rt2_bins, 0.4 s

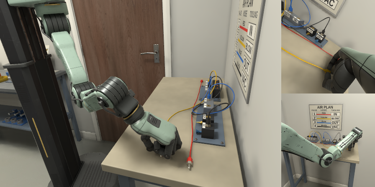R 578 -477 1, 2 9 -100, 98 -22 0, 1, tips 22 40 128, 25 68 131, 8 52 81, -13 49 72. Camera 574 -934 411, -10 91 -39, 99 7 -9

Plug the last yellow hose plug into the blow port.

0 128 128 142 128 128 128 255 128 129 128 128 127 128 128 129 126 128 129 126
